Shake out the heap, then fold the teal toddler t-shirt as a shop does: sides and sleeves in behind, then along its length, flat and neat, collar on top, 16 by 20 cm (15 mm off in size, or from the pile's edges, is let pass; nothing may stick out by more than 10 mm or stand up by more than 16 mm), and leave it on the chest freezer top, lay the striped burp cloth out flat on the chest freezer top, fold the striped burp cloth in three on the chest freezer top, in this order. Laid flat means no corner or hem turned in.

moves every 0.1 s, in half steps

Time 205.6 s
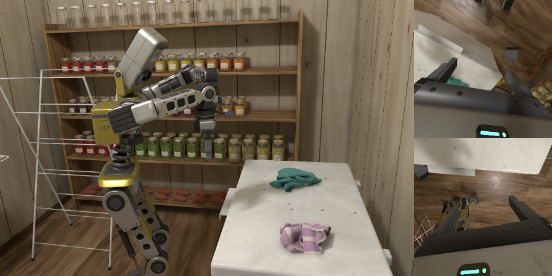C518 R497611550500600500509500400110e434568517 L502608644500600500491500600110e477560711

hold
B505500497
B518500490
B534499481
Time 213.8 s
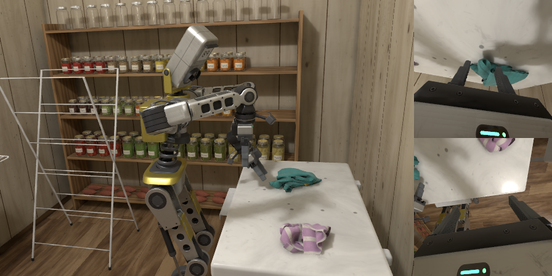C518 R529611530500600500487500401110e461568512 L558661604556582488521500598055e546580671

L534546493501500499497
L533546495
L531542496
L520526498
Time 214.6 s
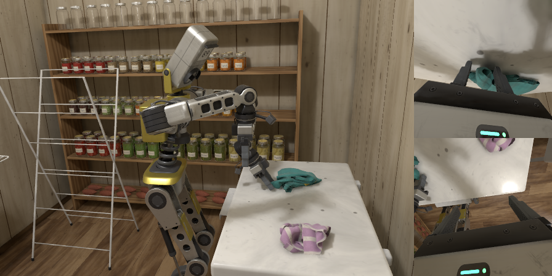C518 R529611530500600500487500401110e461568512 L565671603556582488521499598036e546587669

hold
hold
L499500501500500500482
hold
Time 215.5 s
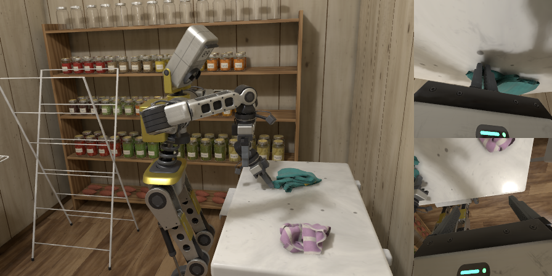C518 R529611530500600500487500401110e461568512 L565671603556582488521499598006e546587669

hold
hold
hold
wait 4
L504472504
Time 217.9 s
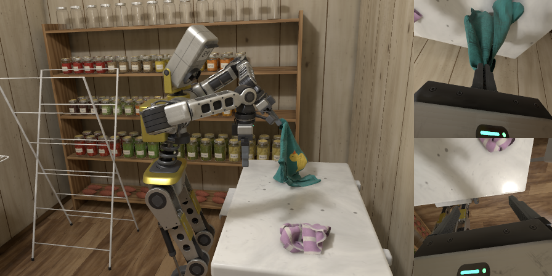C518 R529611530500600500487500401110e461568512 L574602614561578486522501598003e540551692

L511414515499500496500
L509414513499500496500
L511414515
L511414515500500497500
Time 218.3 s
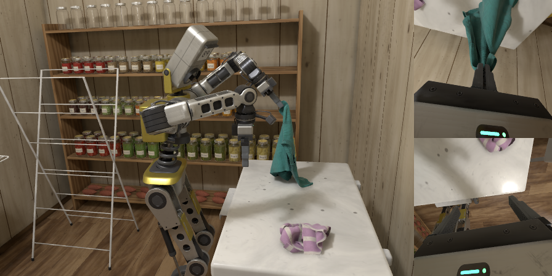C518 R529611530500600500487500401110e461568512 L576586616562577485522501598003e536545696

L512414513499500496500
L512414513500500494500e477470504
L511414515499500496500e474470501
L509414513499500496500
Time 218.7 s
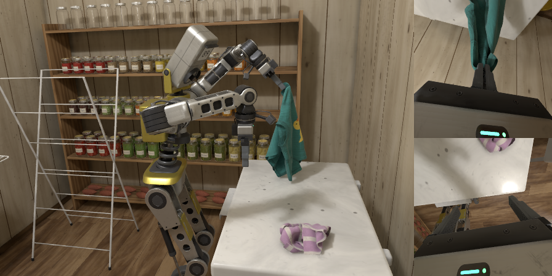C518 R529611530500600500487500401110e461568512 L579565620565575485522501598003e532539698

L511414515499500496500
L511412515499500496500
L511414515499498496500
L509414513
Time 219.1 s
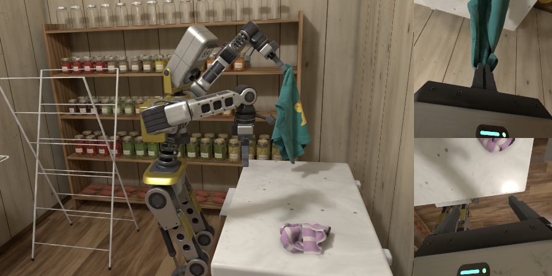C518 R529611530500600500487500401110e461568512 L581549623566573485522501598003e527535696

L511414512499500496500
L512414513
L509420513500500494500
L505450509
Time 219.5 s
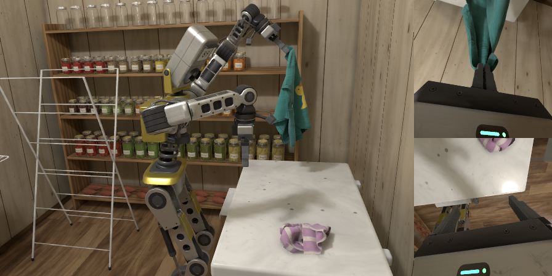C518 R529611530500600500487500401110e461568512 L583529626569571484522500598003e523531690

hold
hold
hold
L500500500
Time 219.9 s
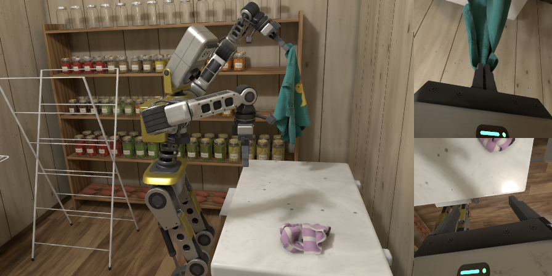C518 R529611530500600500487500401110e461568512 L583529626569571485522500598003e522530689

hold
hold
hold
hold
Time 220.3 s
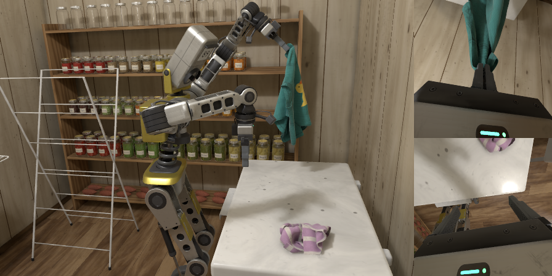C518 R529611530500600500487500401110e461568512 L583529626569571485522500598003e522530689

hold
hold
hold
hold
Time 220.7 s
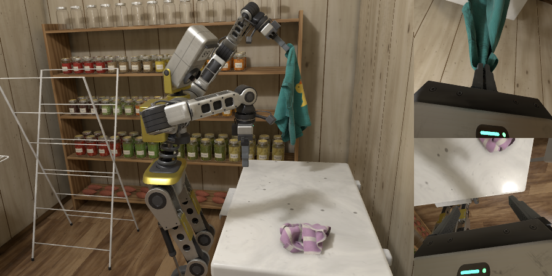C518 R529611530500600500487500401110e461568512 L583529626569571485522500598003e522530689

hold
hold
hold
hold
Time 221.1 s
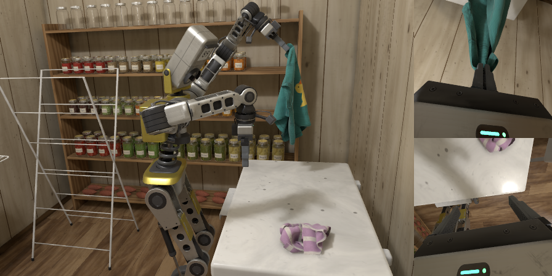C518 R529611530500600500487500401110e461568512 L583529626569571485522500598003e522530689

hold
hold
hold
hold
hold
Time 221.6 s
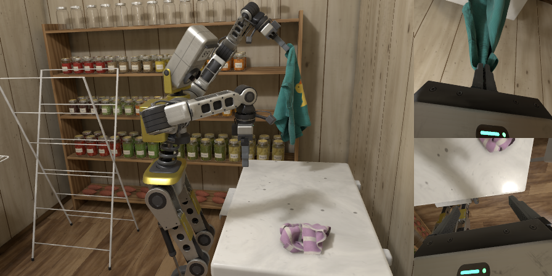C518 R529611530500600500487500401110e461568512 L583529626569571485522500598003e522530689

hold
hold
hold
hold
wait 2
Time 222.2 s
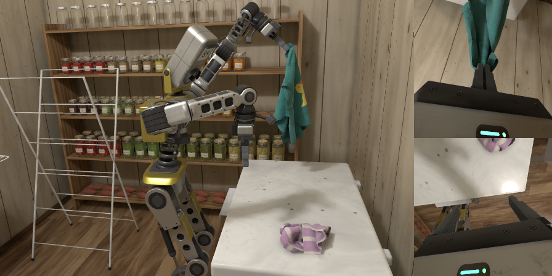C518 R529611530500600500487500401110e461568512 L583529626569571485522500598003e522530689

R505504517506492489500
R512508535510486478496
R513508542513482472500
R512508543513482472494
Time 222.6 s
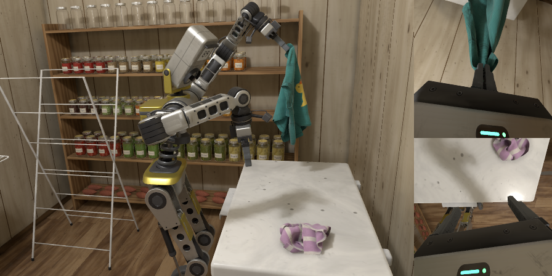C518 R532612537515599508498508400104e458575510 L583529626569571485522500598003e522530689

R513508542513482472500
R513508542514484474500
R512508543514484474500
R512508543513482472495
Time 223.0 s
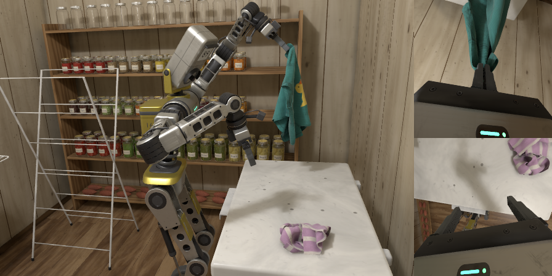C518 R534614545531593518511516402104e456590509 L583529626569571485522500598003e522530689

R512506543511482474500
R512506543513482475500
R512506543514482474500
R511506542513482472496
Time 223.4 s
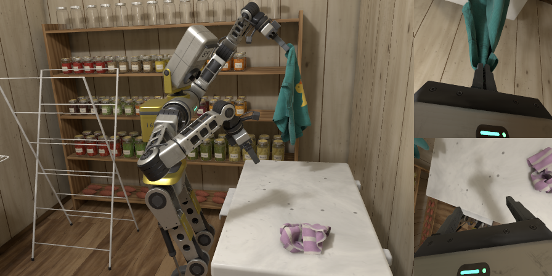C518 R537615555546582533530521407095e455604511 L583529626569571485522500598003e522530689

R511506542513484472500e490560519
R509504540513484475500e493566522
R507506537513486478500e526608547
R506504527508488485500e544606552
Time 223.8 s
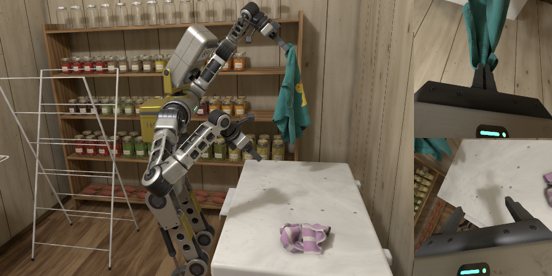C518 R539616564556569546543522413095e456622517 L583529626569571485522500598003e522530689

R505500514e531554529
R501500504500498500497
hold
hold
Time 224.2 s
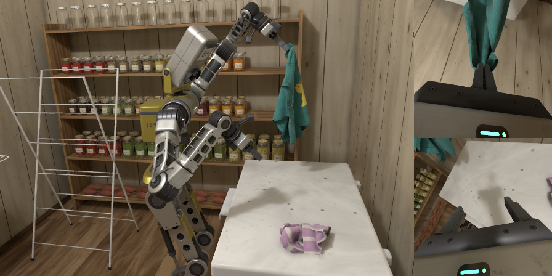C518 R539616565556569547545522414092e460628521 L583529626569571485522500598003e522530689

hold
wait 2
R500502506509506510489
R501506513522512521500
R502506517526514525500
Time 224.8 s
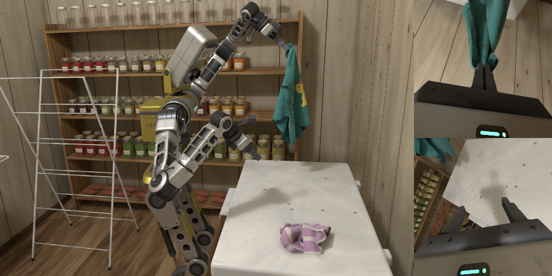C518 R539617566552569549540532414081e461628521 L583529626569571485522500598003e522530689

R502506517524514527500
R502506517524514527500
R500506518524512527500
R502506517524512527500
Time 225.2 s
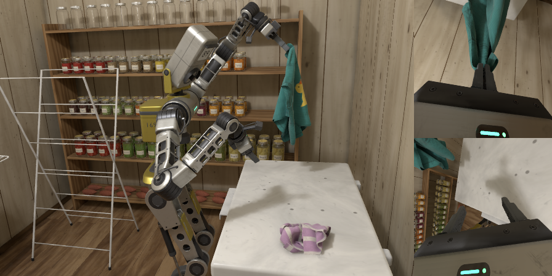C518 R540618570544569557523553418081e463626520 L583529626569571485522500598003e522530689

R502506517526514525500
R502504517526514525500
R499504517524512527503
R502504517524512527500
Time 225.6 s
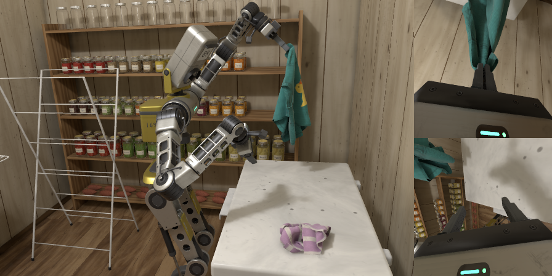C518 R540619573537565566503570429084e465626520 L583529626569571485522500598003e522530689

R502504517524514527500
R502504517526514525500
R502504517526514525500
R502504517524512527500
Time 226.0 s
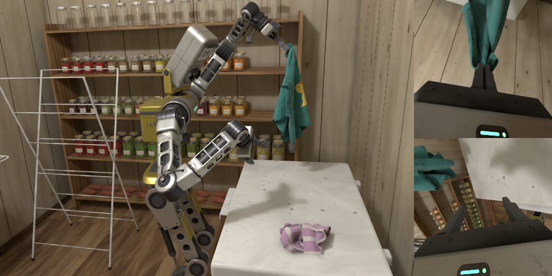C518 R540620576533560573485580442084e465628521 L583529626569571485522500598003e522530689

R502504517524512527500
R503502516524514527500
R503502516526514525500
R503504516526514525500
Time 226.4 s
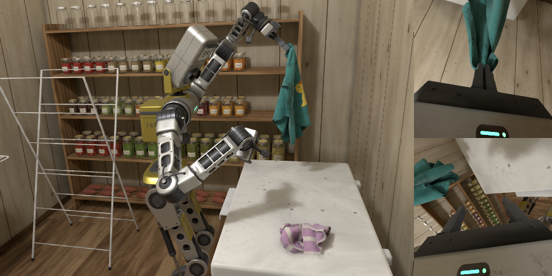C518 R541621580529550581461584462084e465631523 L583529626569571485522500598003e522530689

R505504517524512527500
R505502517524512527500
R503502516524514527503
R503502516524514527500
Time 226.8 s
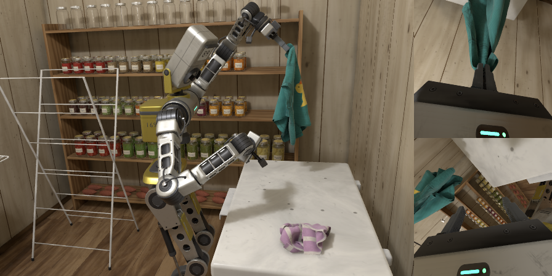C518 R542621584528542587444580479084e464634525 L583529626569571485522500598003e522530689

R503502516526514525500
R505502514526512525500
R505504514524512527500
R506504516524514527500
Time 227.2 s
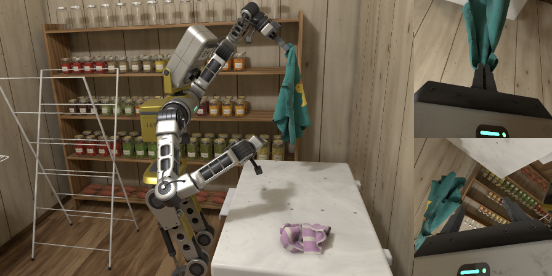C518 R543622587529531591428570500087e463637528 L583529626569571485522500598003e522530689

R505502517524514527500
R505502514524514527500
R505502514524512527500
R505502514526512525500
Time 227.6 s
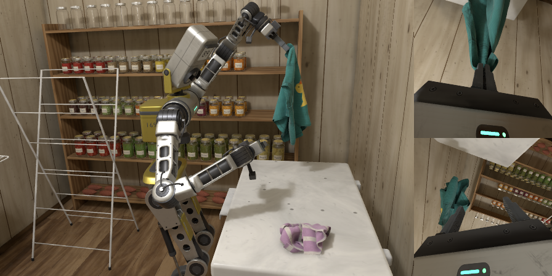C518 R544622590534519592416550521087e460640530 L583529626569571485522500598003e522530689

R506502513526514525503
R506504513524514527500
R506504513523514525500
R506504513523514525500
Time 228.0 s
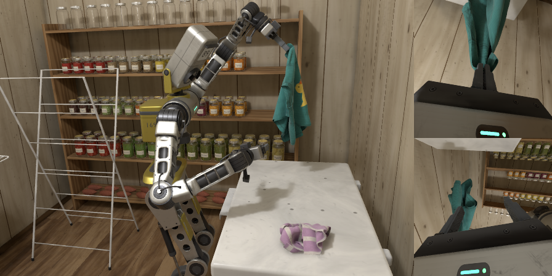C518 R546623593541509591411528537090e456643533 L583529626569571485522500598003e522530689

R506504513524512527500
R506502513526512525500
R506502513524512524500
R504502507515508516500
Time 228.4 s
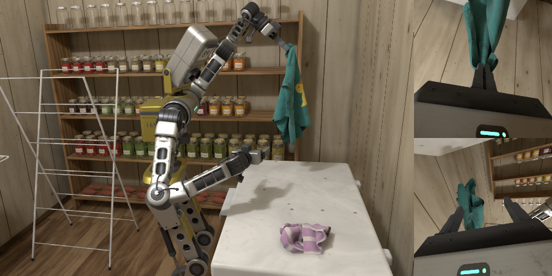C518 R547624596548501588412503548090e453645536 L583529626569571485522500598003e522530689

hold
R500500500
hold
R503502506500502500493
